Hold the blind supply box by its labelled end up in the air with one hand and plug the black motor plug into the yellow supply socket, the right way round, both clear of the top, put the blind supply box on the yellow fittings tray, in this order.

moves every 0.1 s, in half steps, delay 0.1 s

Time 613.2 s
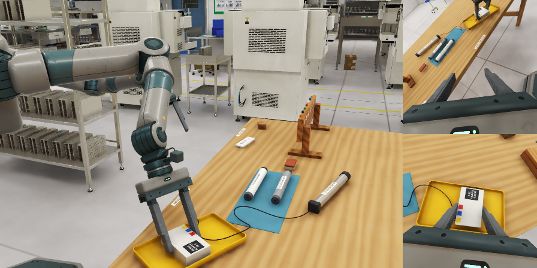C520 R483638433530587460420501440070e458539534 L471614558540569440409526469090e377583649

hold
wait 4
R497498500500500500516
hold
R497496500
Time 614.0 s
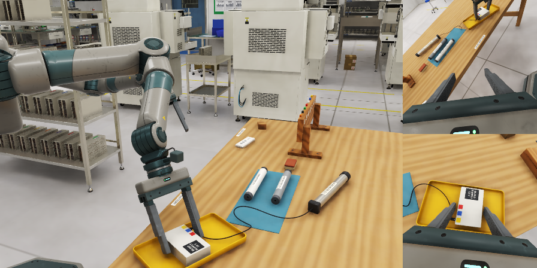C520 R483638433530587460420501440086e458539534 L471614558540569440409526469090e377583649

R493486505
R489468514
R481444523
R474420533e474426535
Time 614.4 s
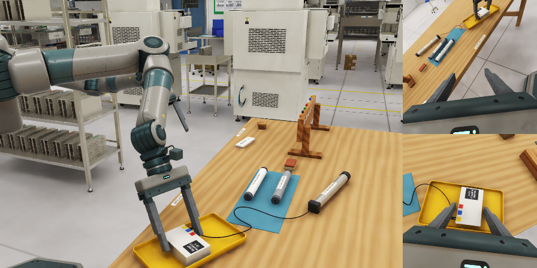C520 R482634434530587460420501440086e456536536 L471614558540569440409526469090e377583649

R469402539e466406539
R463392542e457392540
R466398539e456398539
R471414533e458414533
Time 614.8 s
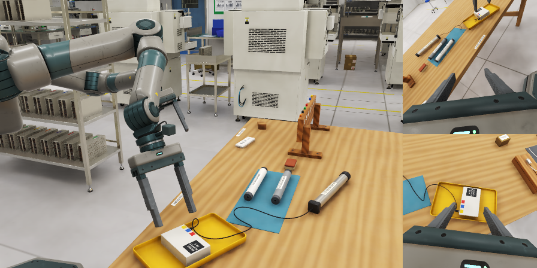C520 R478619441531586460420501440086e451522542 L471613558540569440409526469090e377583649

R480440522e469438519
R487466513e481466511
Re491482505
hold
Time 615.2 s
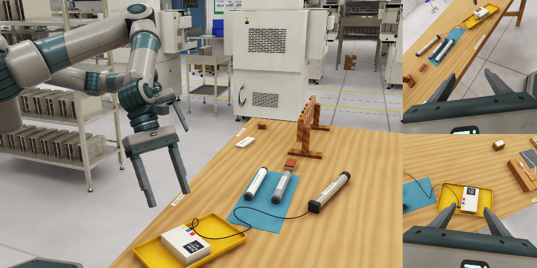C520 R476612443530587460420501440086e447514545 L471614558540569440409526469090e377583649

hold
hold
hold
hold
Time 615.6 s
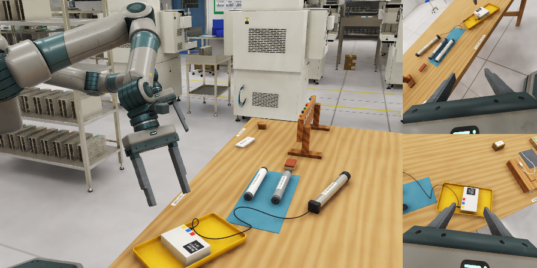C520 R475612444530587460420501440086e447514545 L471613558540569440409526469090e377583649

hold
hold
hold
hold
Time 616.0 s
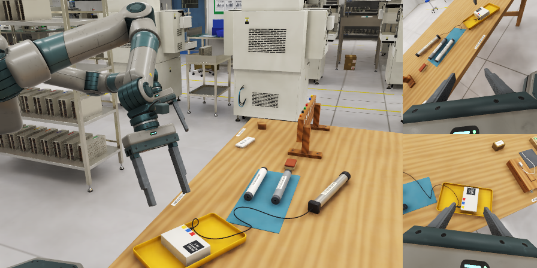C520 R476612444530587460420501440086e447514545 L471614558540569440409526469090e377583649

done
